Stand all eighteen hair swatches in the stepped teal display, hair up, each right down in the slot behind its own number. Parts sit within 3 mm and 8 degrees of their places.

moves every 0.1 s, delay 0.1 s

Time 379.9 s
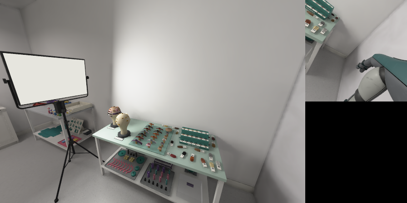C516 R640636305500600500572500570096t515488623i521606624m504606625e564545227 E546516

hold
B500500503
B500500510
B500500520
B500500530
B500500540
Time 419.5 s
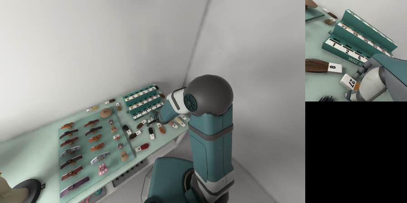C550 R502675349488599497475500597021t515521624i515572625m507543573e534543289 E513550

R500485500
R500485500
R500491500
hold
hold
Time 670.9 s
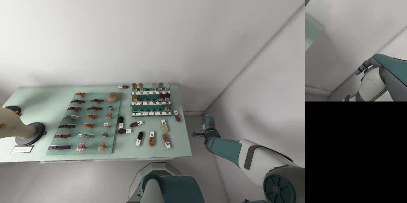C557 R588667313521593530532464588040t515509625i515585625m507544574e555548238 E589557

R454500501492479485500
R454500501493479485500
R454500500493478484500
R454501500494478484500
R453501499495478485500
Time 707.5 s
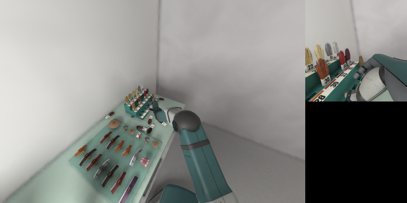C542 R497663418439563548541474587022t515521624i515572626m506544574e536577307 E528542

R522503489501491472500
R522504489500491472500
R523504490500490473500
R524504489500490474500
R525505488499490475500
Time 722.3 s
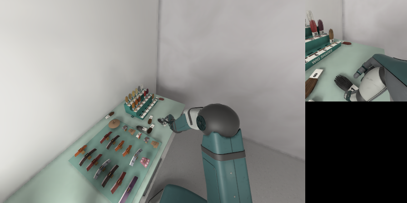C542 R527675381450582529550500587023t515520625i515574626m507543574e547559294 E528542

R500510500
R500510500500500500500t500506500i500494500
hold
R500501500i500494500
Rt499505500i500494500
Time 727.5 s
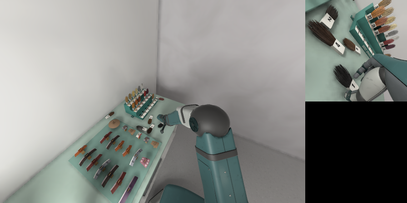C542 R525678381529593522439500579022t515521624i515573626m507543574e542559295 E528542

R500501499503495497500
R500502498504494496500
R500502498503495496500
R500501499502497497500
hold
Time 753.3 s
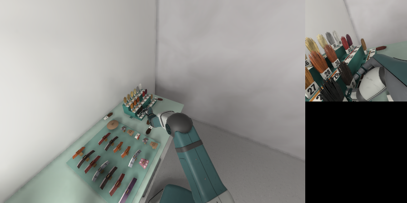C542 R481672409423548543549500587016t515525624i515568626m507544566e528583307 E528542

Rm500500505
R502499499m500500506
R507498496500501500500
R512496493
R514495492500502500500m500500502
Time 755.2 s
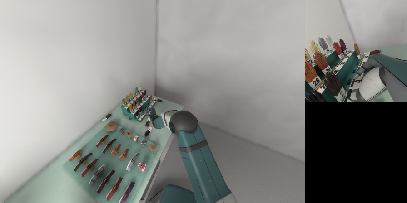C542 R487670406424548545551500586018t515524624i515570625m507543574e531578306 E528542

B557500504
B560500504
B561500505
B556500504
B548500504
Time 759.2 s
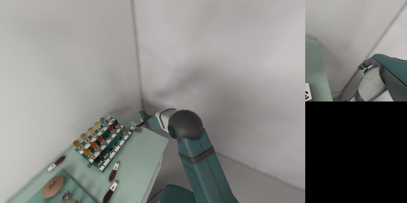C542 R478671384478594527470467589072t515488623i515606624m507544574e526565294 E528542

R490500485505482480500
R490500485505482480500
R491501485506482481500
R491501484506482481500
R491501483506481481500
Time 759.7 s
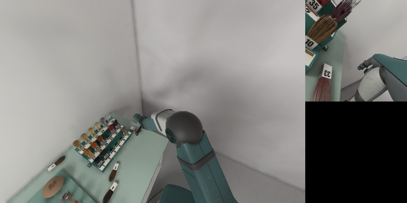C542 R474671377503594534431477569072t515488623i515606624m507544574e524562290 E528542

R491501482506481482500
R491502482505482483500
R491502482505483485500
R492502482505485487500
R493501483504487490500
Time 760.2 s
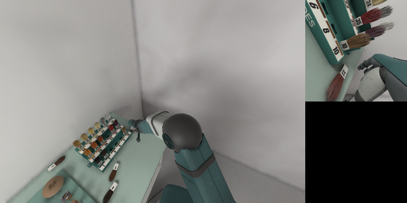C542 R470672368517586547409496540072t515488623i515606624m507544574e521560286 E528542

R496500490502493494500
hold
R499500500500500500500
R499500500
hold
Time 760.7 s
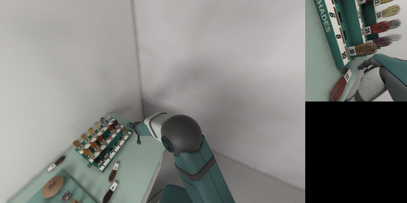C542 R469672365518585550406500534072t515488623i515606624m507544574e520559285 E528542

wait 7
R501504499
R501508499
R501511499
R501512499501499500500
R500511499
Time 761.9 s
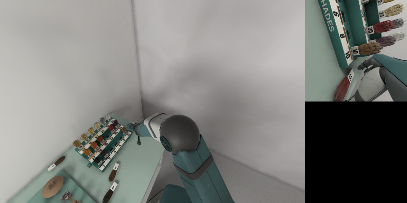C542 R469676365518585550406500534072t515488623i515606624m507544574e519561286 E528542

R500509500t500509502i500490502
R500505500
Rt500508501i500492501
Rt500502501i500498501
R500500500499501500500m500500499
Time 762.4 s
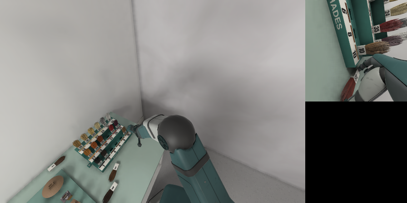C542 R469679365518584551406500534064t515493624i515599625m507544574e518563287 E528542

R502499499495504502500
R503498498491508503500m500500498
R504498497488512505500
R504499497487515507500
R505499497487517508500
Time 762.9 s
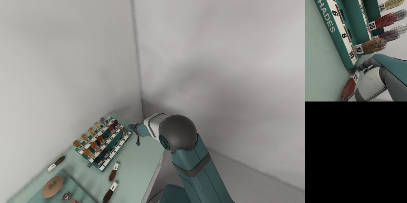C542 R470679363519592536412500547064t515492624i515600625m507544572e520561287 E528542

R506499497487518509500
R506499497488519509500
R506499497489519510500
R506500496490520511500
R506500496491520511500
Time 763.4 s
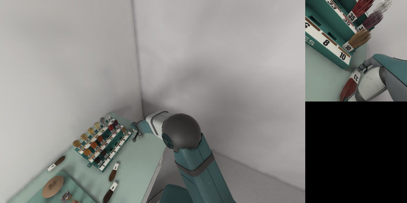C542 R473679360509599509433499574064t515492624i515600625m507544572e522560287 E528542

R507500496492520511500
R507500496493520512500
R507500495494520513500
R507500495494519513500
R507501494495519514500
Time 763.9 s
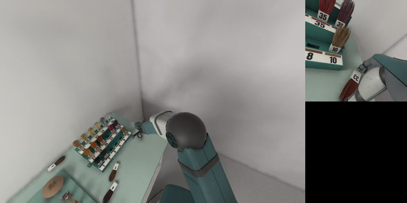C542 R475679357486599496466500594064t515492624i515600625m507544572e525558286 E528542

R508501494496519515500
R509501493498518515500
R509501493499517516500
R508501492499517517500
R508502491500516518500
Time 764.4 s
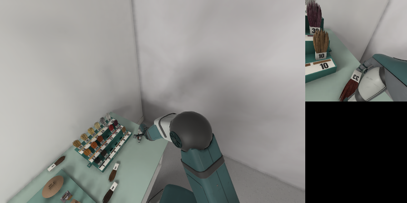C542 R479679354458591500500500600064t515492624i515600625m507544572e526557286 E528542

R509503491502515519500
R509503490503514520500
R508503490504512520500
R508503490504510519500
R507503491504508517500
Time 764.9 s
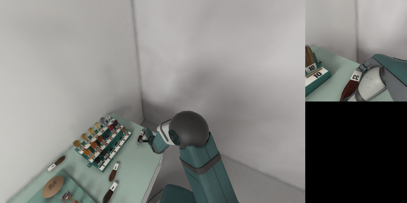C542 R482679349430569519526500597064t515493624i515600625m507544572e525561290 E528542

R506503493504506514500t500501500
R503502496503503508500i500499500
Rt500499500i500501500
Rt500497499i500503499
Rt500497499i500504499
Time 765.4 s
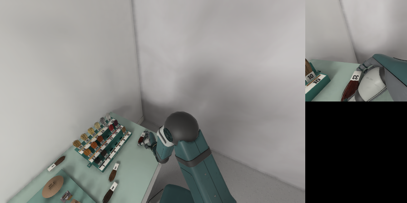C542 R484679347422556527533500594066t516491624i515601625m507544572e523565293 E528542

Ri500504498
Rm500500501
Rt500499500
Rt500499500m500500501
hold
Rm500500501
hold
R500499500
R501494500
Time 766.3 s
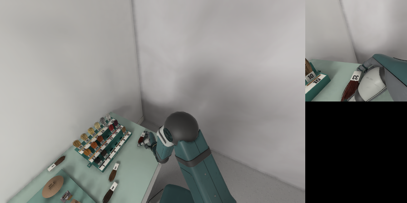C542 R484679347422556527533500594069t515488623i515601625m507543574e523565293 E528542

R501488499
R500485499
R500486500
R500491500
R500496500
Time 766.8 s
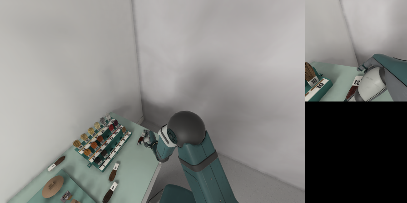C542 R484673347422556527533500594069t515488623i515601625m507543574e526560289 E528542

hold
R500500500
hold
hold
hold
R501500500
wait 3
B504500499
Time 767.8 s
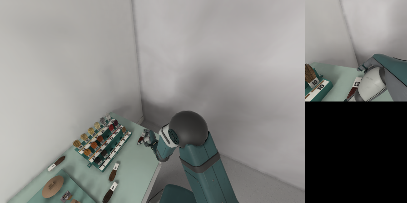C542 R484673347422556527533500594069t515488623i515601625m507543574e526560289 E528542

B517500499
B532500498
B541500498
B539500498
B528500498
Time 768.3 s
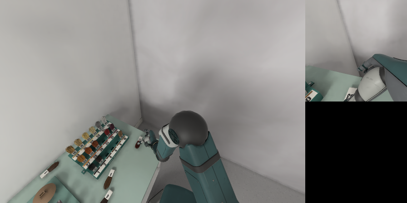C542 R484673347422556527533500594069t515488623i515601625m507543574e527560290 E528542

hold
hold
hold
hold
hold
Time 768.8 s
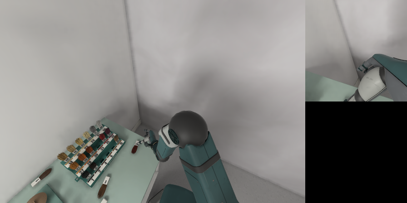C542 R484673347422556527533500594069t515488623i515601625m507543574e526560289 E528542

R500500500
hold
hold
R498499498502496494500t500502500i500498500
R496498495504493488500t500511501i500489500
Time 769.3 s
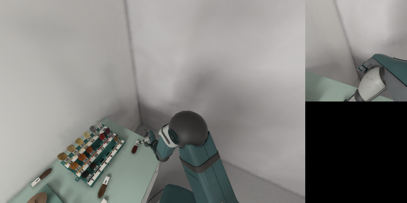C542 R484673347423559526531498595068t515489623i515600626m507543574e526559288 E528542

R495498494505490484500t500515501
R494498494506488482500t500514501i500493499
R493497494507486480500t500512500i500491499
R493497494507485479500t500512500i500488500
R493498495507485479500t500512500i500488500
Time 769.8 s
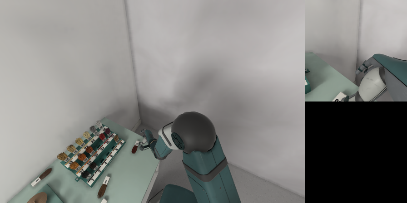C542 R481673343442580519504480598039t516509625i515583625m507543574e527554283 E528542

R493498495507484480500t500511500i500488500
R493498494507484480500t500509500i500495500
R494498494508483480500t500502500i500495500
R494498494508483480500t500502500
R493498494507483481500t500500499i500498500
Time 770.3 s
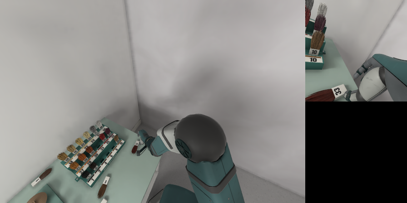C542 R479672341471594518465472590022t515520625i515571625m507543574e527551277 E528542

R493499494507482481500t500501500i500499500m500500499
R494500494508482481500t500501500i500499500m499500500
R494500493508482482500m500500499
R493500493507481483500t500502500i499500500m500500501
R493500493507481483500
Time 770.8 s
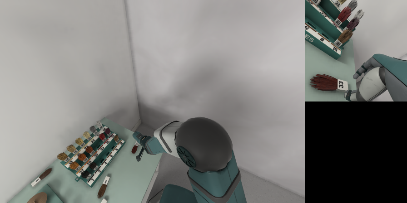C542 R477672338497597526429480567020t516522624i515570625m506543574e526549274 E528542

R494500492508481483500
R495500492508481484500
R494500492507482486500
R494500492506484488500
R495500493504487490500
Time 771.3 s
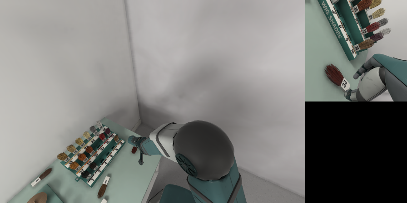C542 R475672334512591540407496537019t516523624i515571625m507543574e525548271 E528542

R497500496502493494500
hold
R500500499500500500500
hold
hold
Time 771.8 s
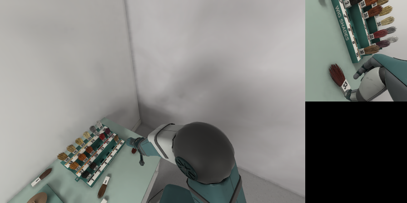C542 R474672333514589543405500531019t516523624i515571625m507543574e525548270 E528542

hold
R500504500
R500509500
R500511500
R501511500
R501511500
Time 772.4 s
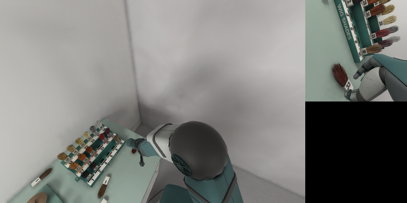C542 R474676333514589543405500531019t516523624i515571625m507543574e522550273 E528542

R500509500t499505500i500494500
R500505500
Rt500505500i501494500
R500501500t501505500i501493500
hold
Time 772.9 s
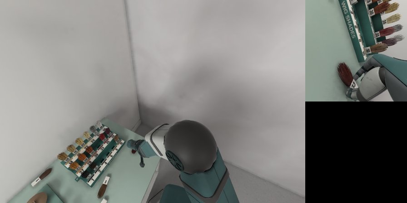C542 R474679334514589543405500531012t515528624i515566626m507543574e521552275 E528542

Rt500501500i500497499
Rt500504499i501494498m500500499
Rt501508498i502490497m500500497
R501500500t501511497i502488497
R501495500i502489497m500500497
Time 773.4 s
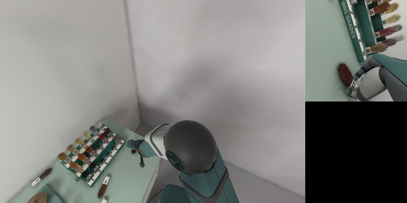C542 R474679334514589543405500531010t515529624i515563626m507544573e521552274 E528542

R500488500t501509497i501490497m500500497
R500480504500502501500t501506498i501493498m500500497
R500477510499505503500t501505499i501495499m500500497
R499476523497512508500m500500497
R499476535495518513500i500495499
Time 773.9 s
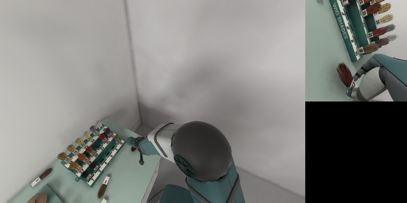C542 R474670337513590541407497537010t515528624i516563626m507544568e526548271 E528542

R500478538494521515500
R501480536494521516500
R501482534494520517500
R501483532495520518500i501493498
R502483532495520519500i501494498
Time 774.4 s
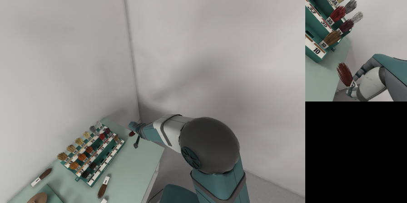C542 R473659355499596527431479570010t515528624i515563626m507544567e529548275 E528542

R502482533495519519500
R502482533495518518500i501495499
R502482534495516517500
R501482533497514515500
R501484529498511512500
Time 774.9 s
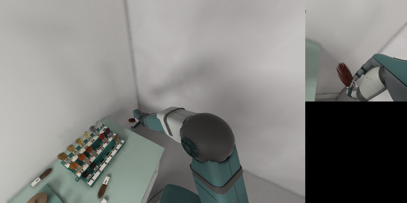C542 R472649373474594523468470590010t515528624i515563626m507544567e530551280 E528542

R501491517499506506500
R502496506500502502500
R501499501
hold
hold
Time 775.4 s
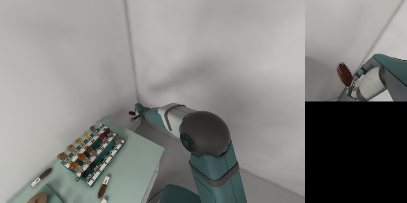C542 R472646379468592523477469592010t515528624i515563626m507544567e531552281 E528542

B495500500
B487500500
B477500500
B469500500
B460500501
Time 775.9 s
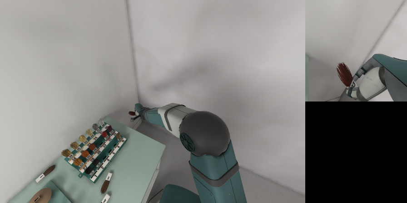C542 R472646379468592523477469592010t515528624i515563626m507544567e531552281 E528542

B453500501
B446500501
B441500501
B436500501
B433500501
